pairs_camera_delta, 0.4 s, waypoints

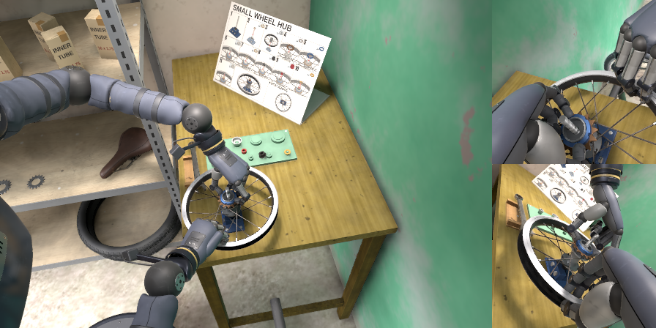R -91 184 912, 20 34 92, 33 -90 27, 9, tips 16 33 124, 21 57 126, 4 57 125, -13 58 122, -28 54 109. L -42 89 968, -4 77 63, -86 -35 37, 23, tips 17 -20 107, 18 -71 108, 6 -44 63, -10 -41 56, -22 -41 51. Base. Camera 897, -6 -63 -77

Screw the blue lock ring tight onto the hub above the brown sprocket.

R: position x=+1 y=+0 z=+1 rotation rx=-0.1 ry=-0.1 rz=+0.4 grip=-9 thumb thumb_x=+1 thumb_y=+20 thumb_z=-8 index index_x=-1 index_y=-13 index_z=-5 middle middle_x=+0 middle_y=-6 middle_z=-3 ring ring_x=+1 ring_y=-3 ring_z=-1 little little_x=+0 little_y=+0 little_z=+0 | L: position x=-1 y=+1 z=-1 rotation rx=+2.1 ry=+30.1 rz=+36.6 grip=-15 thumb thumb_x=+2 thumb_y=-25 thumb_z=-10 index index_x=+3 index_y=+25 index_z=-14 middle middle_x=+0 middle_y=+0 middle_z=+0 ring ring_x=+0 ring_y=-1 ring_z=-1 little little_x=+0 little_y=+0 little_z=+0 | base forward=+0 left=+0 turn_left=+0.0
